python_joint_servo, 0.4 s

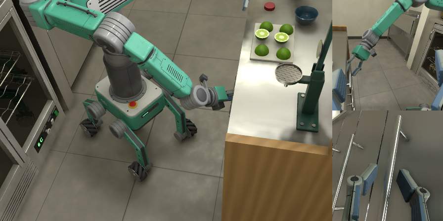R joints 101 -8 18 64 70 -39 -7, 627 64 769, 14 82 -56, 60 38 71, 32. L joints 144 64 11 119 36 -48 66, 432 256 999, 20 -98 -7, -92 -21 33, 116. Torso joints 235. Base. Camera 1201 -716 1898, -49 39 -78, 70 71 -9
right.servo_j([1.770, -0.139, 0.314, 1.111, 1.214, -0.682, -0.128])
right.gripper.move(0.032)
left.servo_j([2.506, 1.109, 0.195, 2.074, 0.631, -0.844, 1.144])
left.gripper.move(0.116)
torso.move(0.235)
base.move(0.000, 0.000, 0.000)

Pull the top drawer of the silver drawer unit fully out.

right.servo_j([1.770, -0.140, 0.312, 1.110, 1.212, -0.684, -0.123])
right.gripper.move(0.000)
